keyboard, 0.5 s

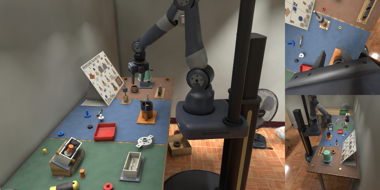R -51 477 1295, -11 97 22, 89 0 46, 50. Base. Camera 668, -2 40 92, 100 5 0

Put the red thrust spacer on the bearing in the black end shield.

> a46 f6 w91 k5 e18 l1
